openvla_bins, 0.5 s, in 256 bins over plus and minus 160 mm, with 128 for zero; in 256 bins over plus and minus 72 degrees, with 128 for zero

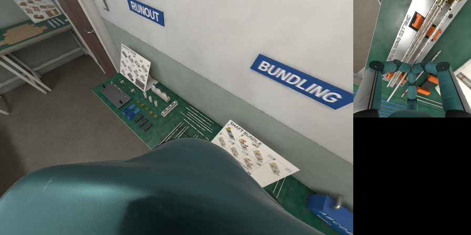R 362 520 706, 0 47 88, 67 -65 34, 3, tips 0 -13 136, 7 4 137, -7 4 137. Base. Camera 1714, 0 -47 -88

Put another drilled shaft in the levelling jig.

128 131 134 128 127 128 0 128 128 128 128 128 128 128 128 128 128 128 128
